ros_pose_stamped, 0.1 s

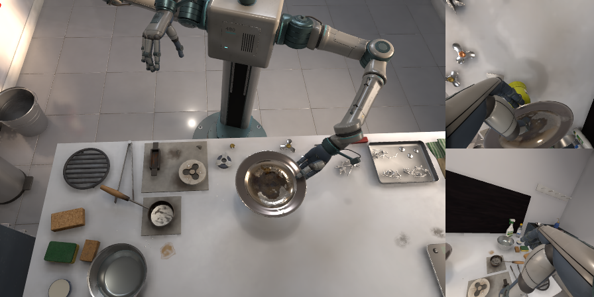R 415 -172 1209, 39 31 -87, 89 -38 27, 93, tips 15 -10 122, 21 103 119, 4 105 123, -13 105 119, -28 101 98. L 577 308 947, 71 -69 -16, 12 -11 99, 27, tips 15 -26 122, 21 -69 123, 4 -69 123, -12 -69 120, -28 -71 108. Camera 1012 108 1879, -46 -7 -89, -23 97 4
right_pose: {position: {x: 0.4154, y: -0.1721, z: 1.2092}, orientation: {x: -0.788, y: -0.558, z: -0.259, w: 0.012}}
right_gripper: {position: 0.0931}
right_thumb: {thumb_x: 0.0148, thumb_y: -0.0097, thumb_z: 0.1220}
right_index: {index_x: 0.0213, index_y: 0.1034, index_z: 0.1191}
right_middle: {middle_x: 0.0039, middle_y: 0.1051, middle_z: 0.1229}
right_ring: {ring_x: -0.0126, ring_y: 0.1054, ring_z: 0.1195}
right_little: {little_x: -0.0284, little_y: 0.1015, little_z: 0.0984}
left_pose: {position: {x: 0.5766, y: 0.3078, z: 0.9467}, orientation: {x: 0.701, y: 0.299, z: 0.251, w: 0.597}}
left_gripper: {position: 0.0274}
left_thumb: {thumb_x: 0.0152, thumb_y: -0.0265, thumb_z: 0.1219}
left_index: {index_x: 0.0212, index_y: -0.0688, index_z: 0.1232}
left_middle: {middle_x: 0.0041, middle_y: -0.0691, middle_z: 0.1232}
left_ring: {ring_x: -0.0124, ring_y: -0.0694, ring_z: 0.1196}
left_little: {little_x: -0.0275, little_y: -0.0712, little_z: 0.1078}

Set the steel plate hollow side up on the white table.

right_pose: {position: {x: 0.4153, y: -0.1720, z: 1.2092}, orientation: {x: -0.788, y: -0.558, z: -0.259, w: 0.012}}
left_pose: {position: {x: 0.5778, y: 0.3064, z: 0.9484}, orientation: {x: 0.699, y: 0.297, z: 0.253, w: 0.599}}
left_gripper: {position: 0.0159}
left_thumb: {thumb_x: 0.0152, thumb_y: -0.0314, thumb_z: 0.1219}
left_index: {index_x: 0.0212, index_y: -0.0621, index_z: 0.1223}
left_middle: {middle_x: 0.0041, middle_y: -0.0633, middle_z: 0.1231}
left_ring: {ring_x: -0.0124, ring_y: -0.0635, ring_z: 0.1196}
left_little: {little_x: -0.0275, little_y: -0.0664, little_z: 0.1078}
